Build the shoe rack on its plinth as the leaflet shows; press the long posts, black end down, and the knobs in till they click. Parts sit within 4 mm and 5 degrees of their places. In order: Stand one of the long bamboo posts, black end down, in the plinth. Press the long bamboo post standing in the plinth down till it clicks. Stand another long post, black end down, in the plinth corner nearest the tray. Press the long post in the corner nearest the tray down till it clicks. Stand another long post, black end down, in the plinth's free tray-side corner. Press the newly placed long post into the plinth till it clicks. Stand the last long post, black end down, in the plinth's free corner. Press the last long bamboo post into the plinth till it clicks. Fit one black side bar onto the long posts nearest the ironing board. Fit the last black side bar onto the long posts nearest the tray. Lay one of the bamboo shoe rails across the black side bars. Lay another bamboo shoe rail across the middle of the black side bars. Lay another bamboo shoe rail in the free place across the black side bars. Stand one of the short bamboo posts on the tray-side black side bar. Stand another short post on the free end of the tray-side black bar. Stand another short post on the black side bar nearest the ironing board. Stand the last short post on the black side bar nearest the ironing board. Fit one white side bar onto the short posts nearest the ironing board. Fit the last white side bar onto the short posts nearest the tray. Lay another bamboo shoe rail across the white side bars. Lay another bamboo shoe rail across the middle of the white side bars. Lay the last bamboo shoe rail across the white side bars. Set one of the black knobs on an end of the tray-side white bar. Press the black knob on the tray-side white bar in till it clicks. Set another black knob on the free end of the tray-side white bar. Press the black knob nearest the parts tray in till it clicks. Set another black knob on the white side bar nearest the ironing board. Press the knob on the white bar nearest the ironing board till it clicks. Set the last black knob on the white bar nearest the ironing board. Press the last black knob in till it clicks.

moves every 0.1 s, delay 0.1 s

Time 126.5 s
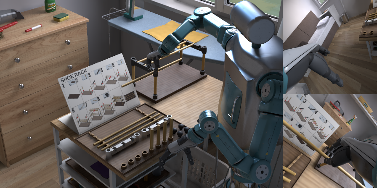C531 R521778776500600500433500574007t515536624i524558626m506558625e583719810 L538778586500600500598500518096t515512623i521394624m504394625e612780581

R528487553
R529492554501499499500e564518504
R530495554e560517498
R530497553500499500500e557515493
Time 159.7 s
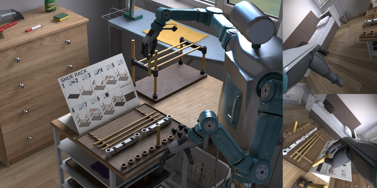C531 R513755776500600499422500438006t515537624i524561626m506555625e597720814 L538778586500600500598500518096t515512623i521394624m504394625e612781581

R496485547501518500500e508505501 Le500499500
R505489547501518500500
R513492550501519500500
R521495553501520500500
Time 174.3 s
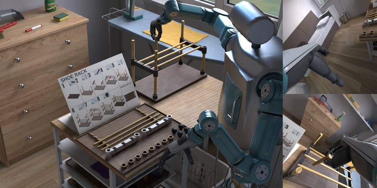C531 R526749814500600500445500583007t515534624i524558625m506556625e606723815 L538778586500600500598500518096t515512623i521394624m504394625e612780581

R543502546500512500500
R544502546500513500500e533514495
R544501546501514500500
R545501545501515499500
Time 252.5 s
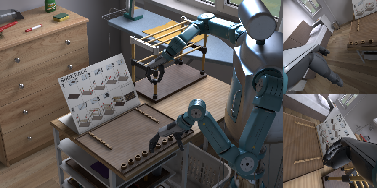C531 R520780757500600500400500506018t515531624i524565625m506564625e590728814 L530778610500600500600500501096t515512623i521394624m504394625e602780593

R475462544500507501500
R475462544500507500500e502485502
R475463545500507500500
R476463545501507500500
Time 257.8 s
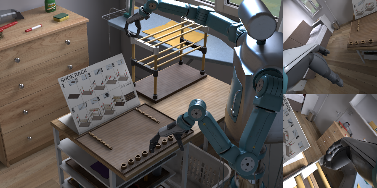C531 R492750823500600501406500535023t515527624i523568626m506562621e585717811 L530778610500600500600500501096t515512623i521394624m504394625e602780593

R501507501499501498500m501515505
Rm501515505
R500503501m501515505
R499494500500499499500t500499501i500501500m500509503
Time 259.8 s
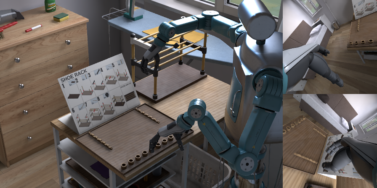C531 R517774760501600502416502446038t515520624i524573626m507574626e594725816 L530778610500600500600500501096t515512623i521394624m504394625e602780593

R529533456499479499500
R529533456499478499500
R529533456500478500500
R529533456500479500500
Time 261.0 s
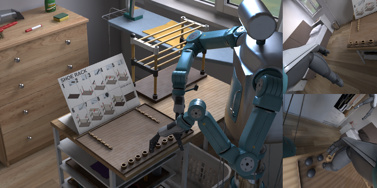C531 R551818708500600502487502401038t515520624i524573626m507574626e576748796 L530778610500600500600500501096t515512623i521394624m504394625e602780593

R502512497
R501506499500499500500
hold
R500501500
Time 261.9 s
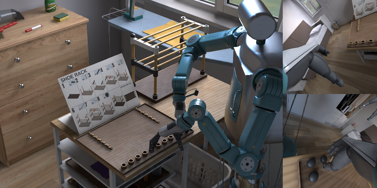C531 R552823706500600502490502401038t515520624i524573626m507574626e576752793 L530778610500600500600500501096t515512623i521394624m504394625e602780593

R500511499t500502501i500496500m500496500
R500511499t500504501i500494500m500494500
R500509500t500505500i500494500m500494500
R500506500t500506500i500494500m500494500
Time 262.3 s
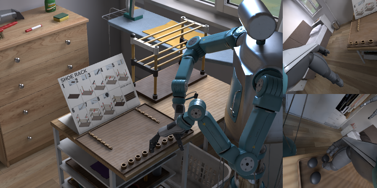C531 R551827706500600500490500401033t515522625i524570626m507570626e576754792 L530778610500600500600500501096t515512623i521394624m504394625e602780593

Rt500506500i500494500m500494500
R500501500t500505500i500494500m500494500
Rt500501500m500494500
Rt500506498i500497499m499497498
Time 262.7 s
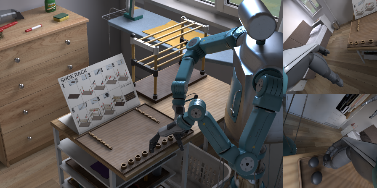C531 R551829706500600500490500401021t515527625i524563626m507563626e577755792 L530778610500600500600500501096t515512623i521394624m504394625e602780593

Rt501513496i499495498m499496497
Rt502518495i499494498m499495497
Rt501516496i499493498
Ri499492498m500493498
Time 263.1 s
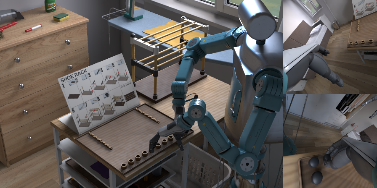C531 R551829706500600500490500401019t515529624i524563626m506563625e577755792 L530778610500600500600500501096t515512623i521394624m504394625e602780593

Ri499492497m500493497
R500499500
R500493501
R499484502500501500500
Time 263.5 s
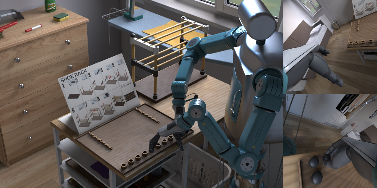C531 R552828706500600500490500401018t515529624i524563625m506562625e577755792 L530778610500600500600500501096t515512623i521394624m504394625e602780593

R497473508500503500500
R494463516500506500500
R491457526500509500500e510473526
R488454533500512500500e515469529
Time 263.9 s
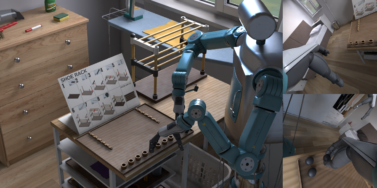C531 R550815711499600500483500401018t515529624i524562625m506562625e578749797 L530778610500600500600500501096t515512623i521394624m504394625e602780593

R487454538500514499500
R486454541500515499500
R485454543500515500500
R485454543500515500500
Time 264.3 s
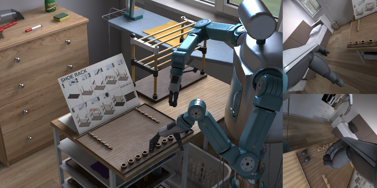C531 R544795728500600500463500407018t515529624i524562625m506562625e587736810 L530778610500600500600500501096t515512623i521394624m504394625e602780593

R485454543500516499500
R484454543500516499500
R484455543500515500500
R485455543500515500500
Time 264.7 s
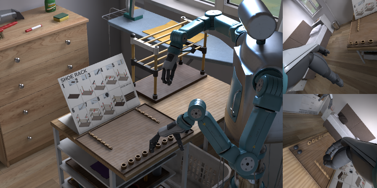C531 R537775747500600500442500419018t515529624i524562625m506562625e599726818 L530778610500600500600500501096t515512623i521394624m504394625e602780593

R485455543500516500500
R485455543500516500500
R484455544501516500500
R484457544501516499500
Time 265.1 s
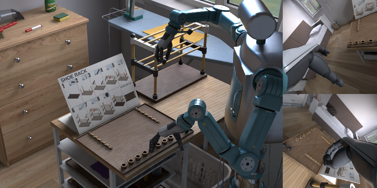C531 R531755766499600499424499435018t515529624i524562625m506562625e607720821 L530778610500600500600500501096t515512623i521394624m504394625e602780593

R486462541500515499500
R487469537500513500500
R488480532501511500500
R491492526501508500500
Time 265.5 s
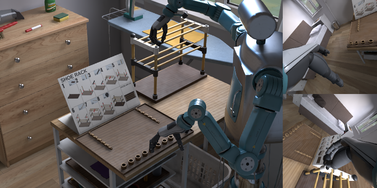C531 R525739783500600499412500452018t515529625i524562625m506562625e607717822 L530778610500600500600500501096t515512623i521394624m504394625e602780593

R494503517501505500500
R496509510501504500500
R498508504t502515496i498492498m500494498
R499504501
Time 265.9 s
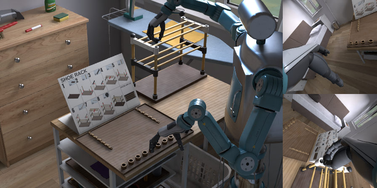C531 R523741790500600500409500459018t515529625i524562625m506562625e607717822 L530778610500600500600500501096t515512623i521394624m504394625e602780593

R500501500500500501500
hold
hold
hold
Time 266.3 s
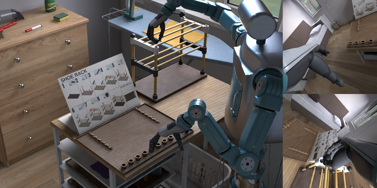C531 R523741790499600500409499459018t515529625i524563626m506563625e608717822 L530778610500600500600500501096t515512623i521394624m504394625e602780593

R500502500
R500504500
R500505500
R499506500
R499506500
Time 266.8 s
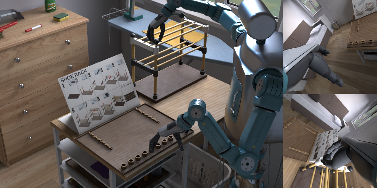C531 R523743790500600500409500459018t515529625i524563626m506563625e609718822 L530778610500600500600500501096t515512623i521394624m504394625e602780593

R499505500
R499505501
R500506501
R500506500
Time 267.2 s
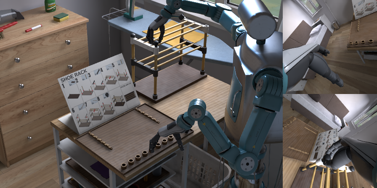C531 R522745790500600500409500459018t515529625i524563626m506563625e609718822 L530778610500600500600500501096t515512623i521394624m504394625e602780593

R500506499
R500506500
R500505500
hold
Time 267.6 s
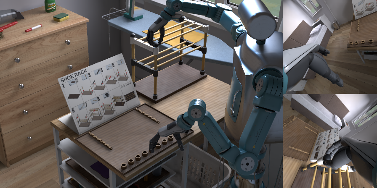C531 R522748790500600500409500459018t515529625i524563626m506563625e610719822 L530778610500600500600500501096t515512623i521394624m504394625e602780593

hold
hold
R500501500t502521493i498488496m500491497
R500503500t503526490i498486495m500489495
R500505500
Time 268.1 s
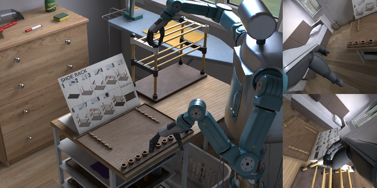C531 R522749790499600500409499459018t515529624i524563626m507562625e610719822 L530778610500600500600500501096t515512623i521394624m504394625e602780593

R500506501t503527490i497485495m499488495
R500508501
R500510501
R500512501
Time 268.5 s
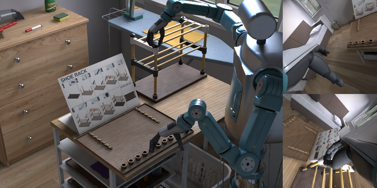C531 R522749790498600500409499459017t515530624i523563625m506562625e610719822 L530778610500600500600500501096t515512623i521394624m504394625e602780593

R500513501
Ri499486495m499487494
hold
hold
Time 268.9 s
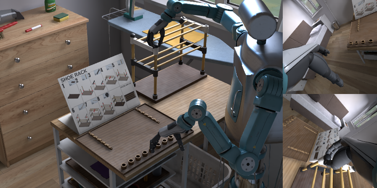C531 R522749790498600500409498459017t515530624i524562625m506562625e610719822 L530778610500600500600500501096t515512623i521394624m504394625e602780593

R500507501t502518495i498491498m500492497
R500503501t500504499i499498499m500498499
R499501501t500499500i499501500m500501500
R500499501t500499500i499502500m500501500
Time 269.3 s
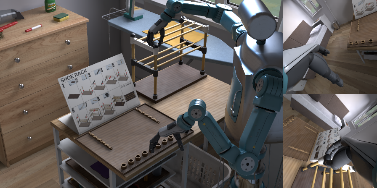C531 R522749790499600500409499459019t515529624i524563625m505563625e610719822 L530778610500600500600500501096t515512623i521394624m504394625e602780593

Rt500499500i500502500m500502500
R500499500t500498500i500502500m500502500
Rt500494500i500507500m500507500
Ri500506500m501506500
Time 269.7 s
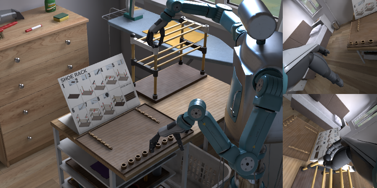C531 R522749790500600500409500459024t514526624i524566626m505565625e610719822 L530778610500600500600500501096t515512623i521394624m504394625e602780593

Rt501497500i500504500
hold
R500495500
R500489500m500501500
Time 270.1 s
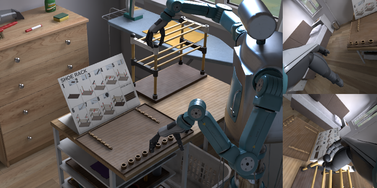C531 R522749790500600500409500459033t515522624i524571626m506571625e610719822 L530778610500600500600500501096t515512623i521394624m504394625e602780593

R502485496500499500500t500498500i500502500m500503500e497495500
R504484490500497500500m500502500e496494500
R507490481500494500500e497497499
R510501473500491499500e498500500
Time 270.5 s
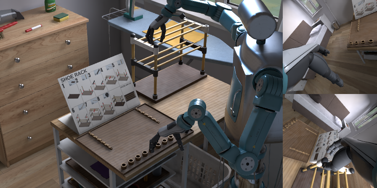C531 R523742787499600500410499456037t515521624i524573626m506573625e609717822 L530778610500600500600500501096t515512623i521394624m504394625e602780593

R514513468500489499500
R517523464500487500500
R519531463500485500500
R519535463499485500500
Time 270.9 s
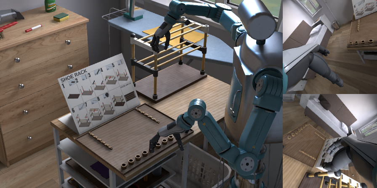C531 R530749773500600501419500441037t515521624i524573626m506573625e609718822 L530778610500600500600500501096t515512623i521394624m504394625e602780593

R519537464499485500500
R519537465500485500500
R519537465500485500500
R519538464500485499500
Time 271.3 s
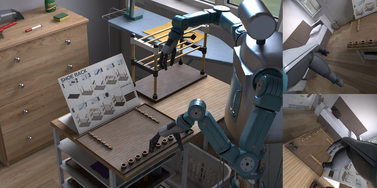C531 R538765757500600501435500424037t515521624i524573626m506573625e608721822 L530778610500600500600500501096t515512623i521394624m504394625e602780593

R518538464500485499500
R518538465499485500500
R519538465499485500500e481514491
R519538465500485500500e478515489
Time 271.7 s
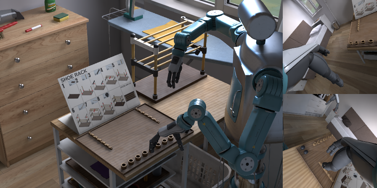C531 R546782741500600500453500411037t515521624i524573626m506573625e601727819 L530778610500600500600500501096t515512623i521394624m504394625e602780593

R518538465500485500500e477518487
R519539465500486500500
R518539467500486500500
R517540469500487500500
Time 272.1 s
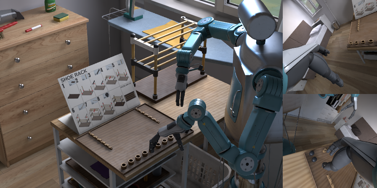C531 R554799726500600501474501403037t515521624i524573626m506573625e591735813 L530778610500600500600500501096t515512623i521394624m504394625e602780593

R513538474500489500500
R510535480499492500500
R507528488499495501500
R504520495500498501500
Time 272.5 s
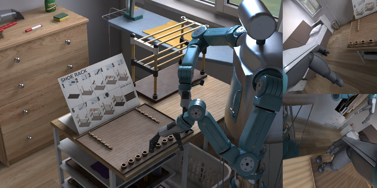C531 R560815715501600500489500401037t515521624i524573626m506573625e584745805 L530778610500600500600500501096t515512623i521394624m504394625e602780593

R501511499500499500500
R500506500
hold
hold
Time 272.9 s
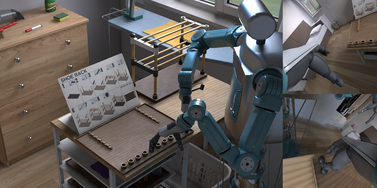C531 R560820715500600500490500400037t515521624i524573626m506573625e584749803 L530778610500600500600500501096t515512623i521394624m504394625e602780593

hold
R500504499
R501508499
R501512499
R501515499t500503500i500496500m500498500
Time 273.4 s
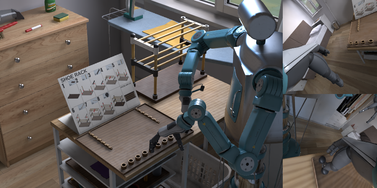C531 R560821715500600500490500400037t515521624i524573626m506573625e584750802 L530778610500600500600500501096t515512623i521394624m504394625e602780593

R501516499t500505500i500494500m500495500
R500514500500501501500t500505500i500494500
R500509500t500505500i500494500m500495500e499501498
R500504500500500500500t500504500i500494500m500495500e498499498
